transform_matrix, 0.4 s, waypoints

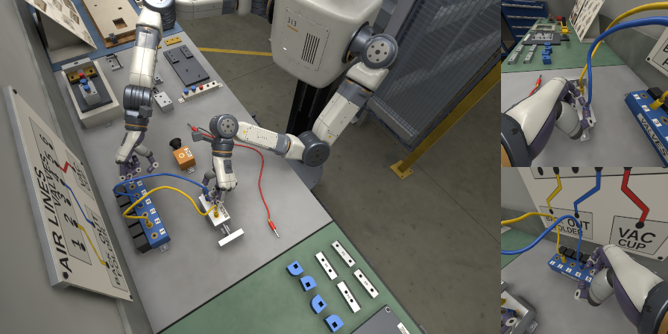R 741 -85 115, 9 64 -76, 99 -14 0, 14, tips 18 26 107, 17 68 107, 6 43 74, -10 40 66, -21 39 59. L 655 77 63, 63 -13 -76, -22 -98 -2, 2, tips 20 -34 107, 19 -57 109, 7 -45 63, -10 -43 56, -22 -41 51. Base. Camera 854 380 842, -41 -31 -86, -65 76 4
right matrix: 0.101 0.991 0.091 0.741 0.756 -0.135 0.640 -0.085 0.647 0.004 -0.763 0.115; gripper: 0.014; thumb: 0.018 0.026 0.107; index: 0.017 0.068 0.107; middle: 0.006 0.043 0.074; ring: -0.010 0.040 0.066; little: -0.021 0.039 0.059
left matrix: 0.744 -0.217 0.632 0.655 -0.176 -0.976 -0.128 0.077 0.645 -0.016 -0.764 0.063; gripper: 0.002; thumb: 0.020 -0.034 0.107; index: 0.019 -0.057 0.109; middle: 0.007 -0.045 0.063; ring: -0.010 -0.043 0.056; little: -0.022 -0.041 0.051
base: 0.000 0.000 0.000

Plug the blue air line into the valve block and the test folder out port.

right matrix: 0.102 0.991 0.089 0.743 0.756 -0.135 0.640 -0.085 0.646 0.002 -0.763 0.113; thumb: 0.017 0.026 0.107; ring: -0.010 0.041 0.065
left matrix: 0.751 -0.216 0.624 0.656 -0.177 -0.976 -0.126 0.077 0.637 -0.015 -0.771 0.047; gripper: 0.000; thumb: 0.021 -0.056 0.091; index: 0.023 -0.035 0.092; middle: 0.007 -0.045 0.062; little: -0.021 -0.041 0.051
